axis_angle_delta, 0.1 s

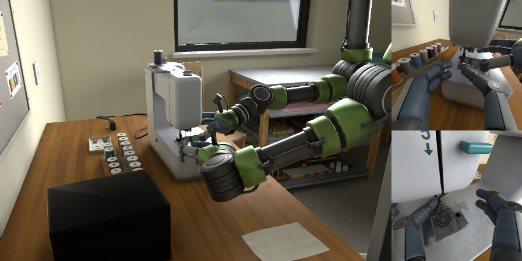R 592 -174 107, 92 -25 -31, -20 -96 18, 72, tips 0 -45 145, 12 44 147, -12 44 147. L 603 -60 106, 42 -90 -11, -91 -42 0, 16, tips 0 17 145, 12 -16 146, -12 -16 146. Base. Camera 721 726 433, -16 -93 -34, -99 17 0

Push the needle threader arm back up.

right position: 0.1 0.0 -0.1; rotation: -0.74 0.66 -0.13 0.1; thumb: 0.0 0.1 0.0; middle: 0.0 0.0 0.0
left position: 0.0 0.0 0.0; gripper: 1.6; thumb: 0.0 0.0 0.0; index: 0.0 0.0 0.0; middle: 0.0 0.0 0.0
